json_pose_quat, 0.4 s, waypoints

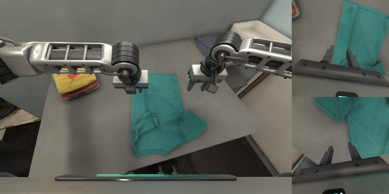R 425 -211 878, 12 0 -99, 0 100 0, 47. L 405 48 892, 29 1 -96, 0 -100 -1, 40. Base. Head 0 56. Camera 111 0 1278, 56 0 -83, 0 -100 0
{"right": {"position": [0.425, -0.211, 0.878], "rotation": [0.062, -0.001, 0.998, -0.002], "gripper": 0.047}, "left": {"position": [0.405, 0.048, 0.892], "rotation": [0.003, -0.989, 0.000, -0.147], "gripper": 0.040}, "base": [0.000, 0.000, 0.000], "head": [-0.001, 0.980]}

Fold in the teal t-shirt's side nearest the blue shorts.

{"right": {"position": [0.345, -0.239, 0.865], "rotation": [0.034, -0.002, 0.999, -0.001], "gripper": 0.044}, "left": {"position": [0.472, 0.006, 0.890], "rotation": [-0.003, -0.978, 0.012, -0.209]}, "head": [-0.001, 0.978]}
